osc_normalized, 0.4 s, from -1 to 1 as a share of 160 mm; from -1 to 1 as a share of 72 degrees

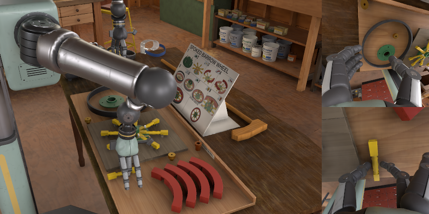R 269 -250 791, -13 -1 -99, -1 -100 1, 20, tips 0 -20 145, 23 102 129, 0 18 147, -23 103 129. L 476 409 958, -7 -23 -97, 6 -97 23, 64, tips 0 42 145, 23 -39 147, 0 -39 147, -23 -39 147. Base. Camera 20 -1168 1587, 34 80 -49, 92 -40 0

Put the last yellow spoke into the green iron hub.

[0.000, 0.005, 0.002, -0.002, 0.003, 0.000, 0.78, 0.000, 0.027, -0.003, 0.000, 0.000, 0.000, 0.000, -0.026, 0.000, 0.000, 0.000, 0.000, 0.000, 0.000, 0.000, 0.000, 0.000, 0.000, -0.02, 0.000, 0.000, 0.000, 0.000, 0.000, 0.000, 0.000, 0.000, 0.000, 0.000, 0.000, 0.000, 0.000, 0.000, 0.000]
